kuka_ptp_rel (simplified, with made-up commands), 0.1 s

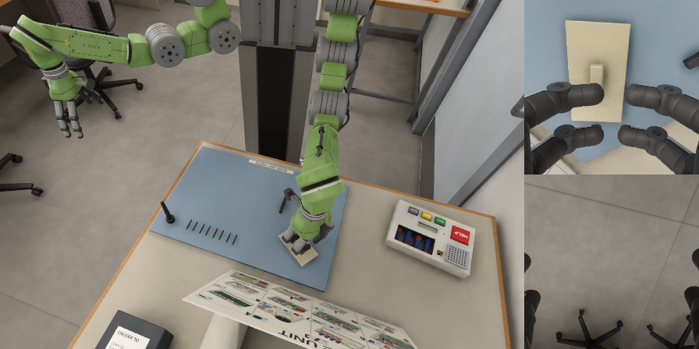R joints 52 -18 96 37 113 156 55, 336 -522 946, 0 0 -100, 99 11 0, 126, tips 18 -74 147, 18 74 147, -18 74 147, -18 -74 147. L joints -2 9 48 52 55 -142 14, 569 185 849, 0 1 -100, -73 68 1, 14, tips 18 16 130, 18 -13 130, -18 -13 129, -18 13 130. Torso joints 669. Base. Camera 922 139 1579, -59 -12 -80, -19 98 0

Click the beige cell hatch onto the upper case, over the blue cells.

L: PTP_REL {A1 -0.38, A2 0.34, A3 -0.42, A4 -0.33, A5 -0.19, A6 0.53, A7 -0.03}
L: GRIP(16.1)
